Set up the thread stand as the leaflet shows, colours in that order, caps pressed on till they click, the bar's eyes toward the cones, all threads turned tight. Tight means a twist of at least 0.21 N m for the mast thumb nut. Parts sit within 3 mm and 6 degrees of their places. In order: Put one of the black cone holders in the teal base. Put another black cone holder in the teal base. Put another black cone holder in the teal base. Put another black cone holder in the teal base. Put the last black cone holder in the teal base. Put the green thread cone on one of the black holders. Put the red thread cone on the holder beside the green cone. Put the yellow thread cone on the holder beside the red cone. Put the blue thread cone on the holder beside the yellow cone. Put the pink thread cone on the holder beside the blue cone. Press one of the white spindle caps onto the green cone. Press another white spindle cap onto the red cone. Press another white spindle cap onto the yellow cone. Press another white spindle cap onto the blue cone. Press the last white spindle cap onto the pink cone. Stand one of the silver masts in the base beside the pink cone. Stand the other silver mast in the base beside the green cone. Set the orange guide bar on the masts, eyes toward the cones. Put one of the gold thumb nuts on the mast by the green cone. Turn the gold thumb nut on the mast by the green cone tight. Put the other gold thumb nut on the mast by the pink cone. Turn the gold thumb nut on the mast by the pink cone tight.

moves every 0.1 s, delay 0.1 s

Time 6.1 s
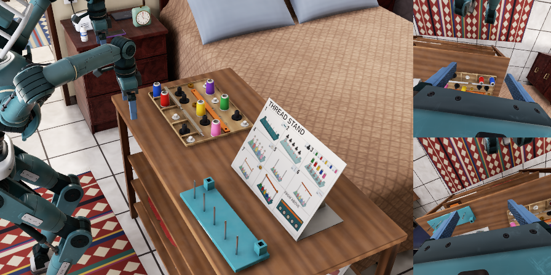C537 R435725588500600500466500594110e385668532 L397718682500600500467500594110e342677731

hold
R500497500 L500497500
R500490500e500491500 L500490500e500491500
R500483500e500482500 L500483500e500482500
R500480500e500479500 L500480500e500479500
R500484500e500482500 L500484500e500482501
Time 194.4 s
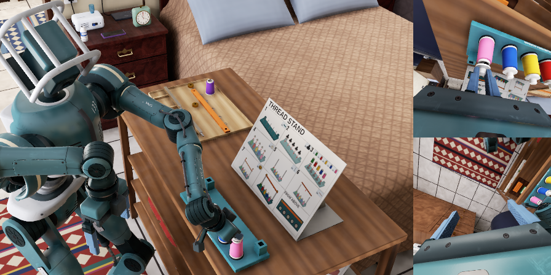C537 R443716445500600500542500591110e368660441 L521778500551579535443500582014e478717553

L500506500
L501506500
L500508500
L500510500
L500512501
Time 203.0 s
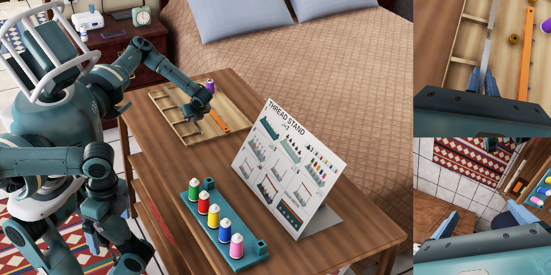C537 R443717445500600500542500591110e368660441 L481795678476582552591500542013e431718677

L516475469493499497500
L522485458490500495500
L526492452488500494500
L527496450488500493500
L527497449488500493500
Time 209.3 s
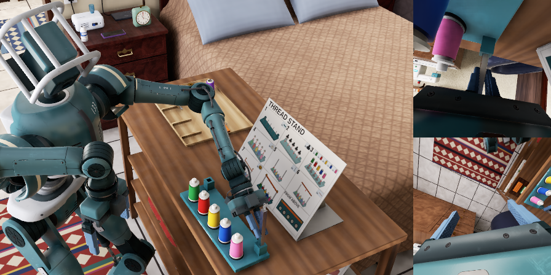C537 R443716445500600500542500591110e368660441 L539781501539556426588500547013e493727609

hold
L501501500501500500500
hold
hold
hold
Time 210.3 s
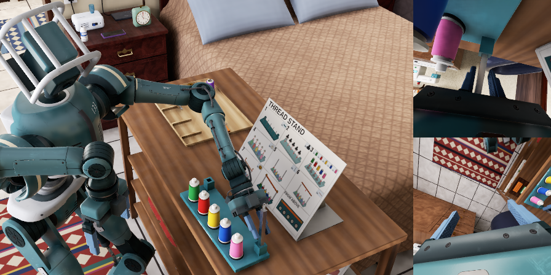C537 R443716445500600500542500591110e368660441 L539781502538557427589500546028e493727609

L498497503
L495493509
L490488520
L484484531
L480485539502500501500
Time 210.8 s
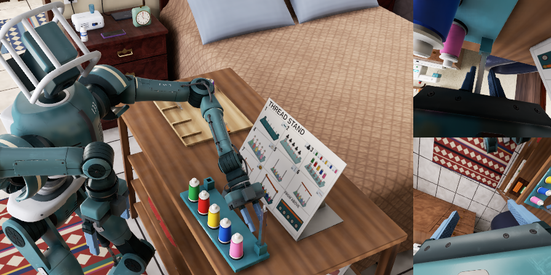C537 R443717445500600500542500591110e368660441 L535776510538557427589500547028e491725619

L477491545507500503500
L475497547510500505500
L475502548511500506500e486482534
L475504549511501506500e483483535
L474505550511501505500e480488535
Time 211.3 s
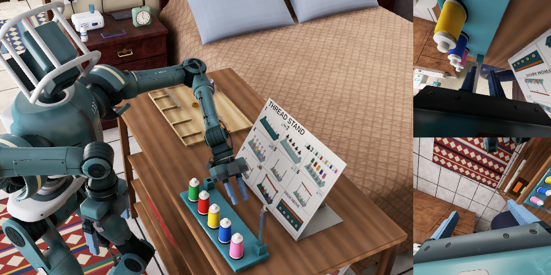C537 R443716445500600500542500591110e368660441 L522774536533571438589499546028e484716641

L474505550511500505500
L475505549511500506500
L475505549511500506500
L474504550510501506500
L474504551510501506500
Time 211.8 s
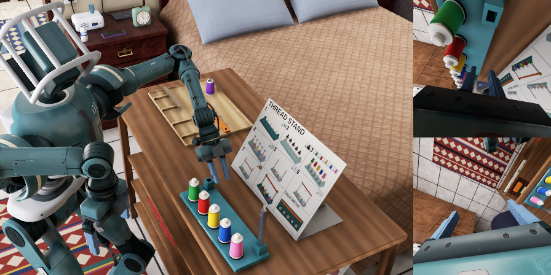C537 R443716445500600500542500591110e368660441 L506777566525586455589499546028e469714659

L476504551511500505500
L477504550511500505500
L477504551511500506500
L477504552511500506500
L478504553511501506500
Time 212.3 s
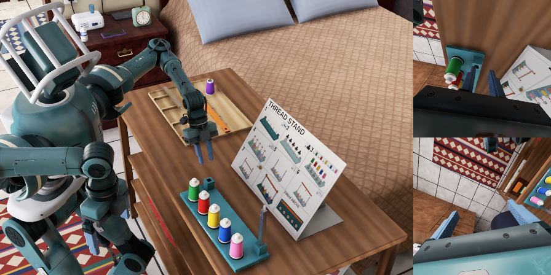C537 R443716445500600500542500591110e368660441 L495779591517594471589498546028e448715672

L480503553511501506500e460505514
L480503553511500506500e461506511
L481503553511500506500e462505509
L482503554511500506500
L483503555511500506500
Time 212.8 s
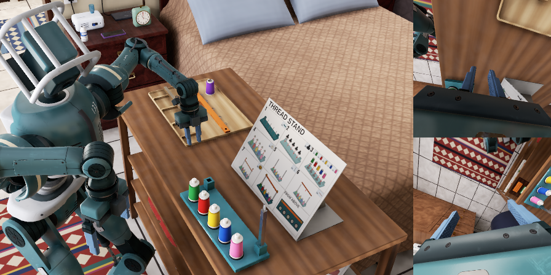C537 R443717445500600500542500591110e368660441 L484780624506599492589498545028e426717678

L484503555511501506500
L485502555511501505500
L485502554511500505500e474495500
L486502554511500506500e480497499
L488502555511500506500e483495499
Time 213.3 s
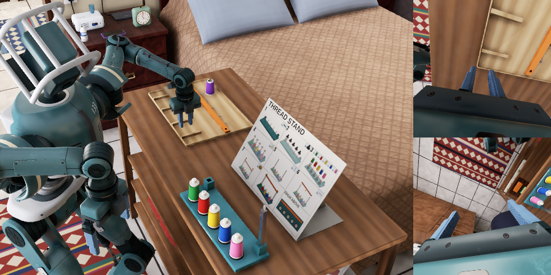C537 R443716445500600500542500591110e368660441 L475782654496599512590498543028e411715678

L489501555511500505500e485494499
L489501554510500505500
L488501554510500506500
L489501555511500505500
L489500555511500505500e497494499
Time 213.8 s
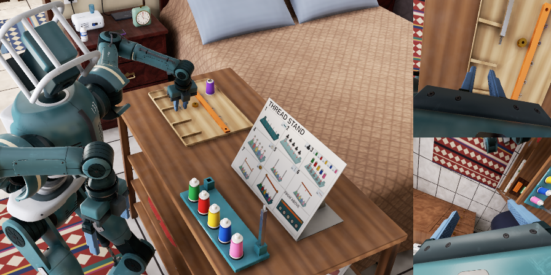C537 R443716445500600500542500591110e368660441 L470782681487595529590499543028e405710678

L489500554511500505500e498496499
Re500500500 L489501553510501505500e501496500
L490500553510501505500e502495500
L491500548510500505500e507497501
L493501539508500504500
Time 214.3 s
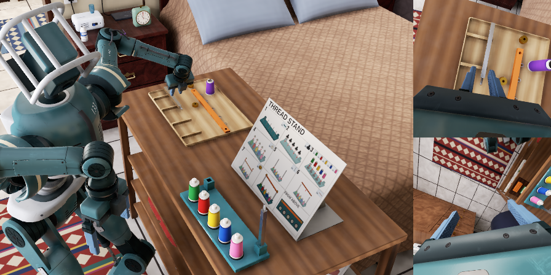C537 R443716445500600500542500591110e368660441 L464783713477585548590500543028e406708678

L495504526506500502500
L497507514504500502500
L499506505503501501500
L500503501
L500501500500500500500
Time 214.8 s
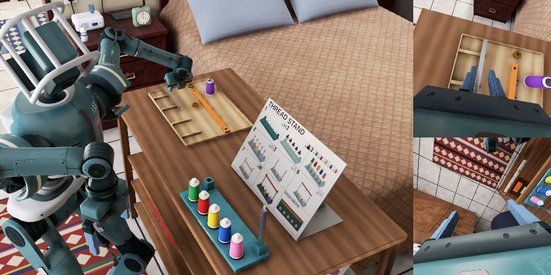C537 R443716445500600500542500591110e368660441 L462785718476581553591500542028e408708678

hold
hold
L500501500
L499509500
L499518501499499499500
L499526502
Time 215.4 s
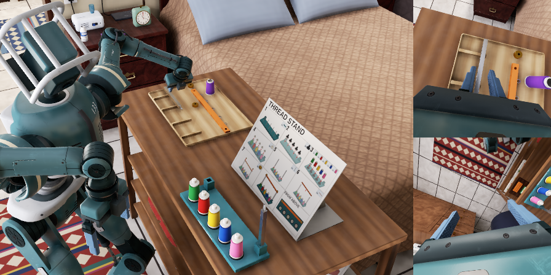C537 R443716445500600500542500591110e368660441 L462789719476582552590500543028e410709678

L499529502
L499524501e508509501
L500516501
L500507501
L499502500
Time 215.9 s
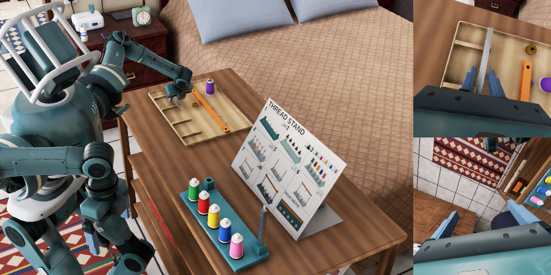C537 R443716445500600500542500591110e368660441 L462800719476582552590499543028e414712678

hold
L500500500500500500472
hold
hold
hold
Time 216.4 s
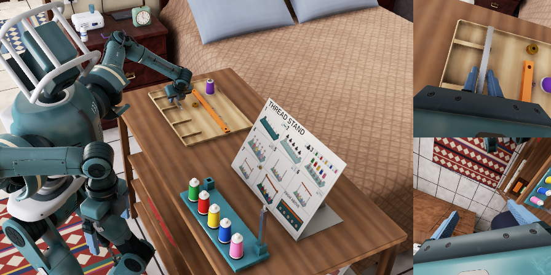C537 R443716445500600500542500591110e368660441 L462800719476582551590499543014e414712678

hold
hold
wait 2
L500491500
L501481498
L504472491499500499500
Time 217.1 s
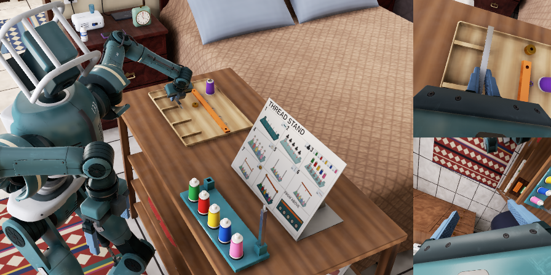C537 R443716445500600500542500591110e368660441 L462796719476582551590499543013e412711678

L509467481496499498500e487495499
L515472468491499496500
L521482457487500493500
L524489451486500492500
L526491449485500492500e501509500
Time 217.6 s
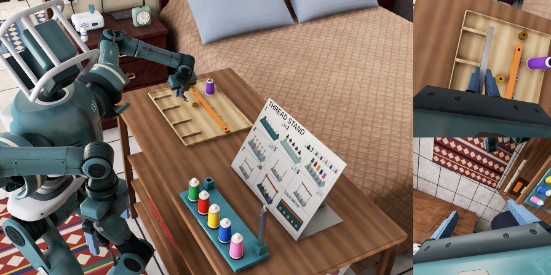C537 R443717445500600500542500591110e368659441 L471783700485592536590498543013e407710678

L527492448485500492500e505513501
L526491447485499493500
L526491447485499492500
L524492446485500492500
L522491445485500492500e510511500
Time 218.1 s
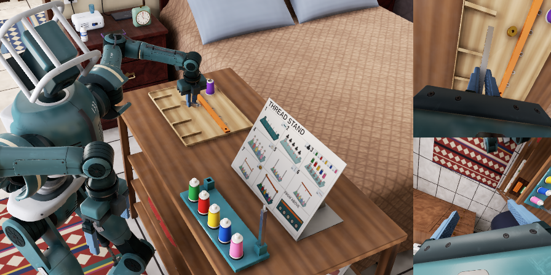C537 R443716445500600500542500591110e368660441 L485778671499600508590497545013e411714678

L520490445485500492500
L518489445484500492500
L516489445484500492500
L515489444485500492500e509507500
L513489443485500493500e510508500
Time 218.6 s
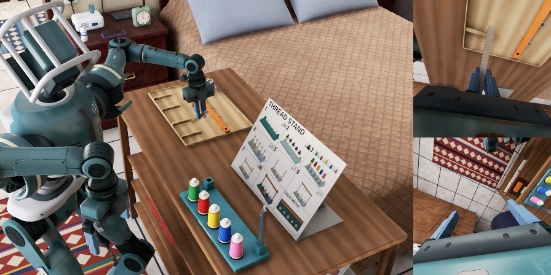C537 R443717445500600500542500591110e368660441 L495772637515596477589497545013e416719678

L510488442485499493500e511507499
L508488443485499492500e509505499
L507488443484500492500e510505499
L505488442484500493500e514504498
L504488443485500493500e516502498
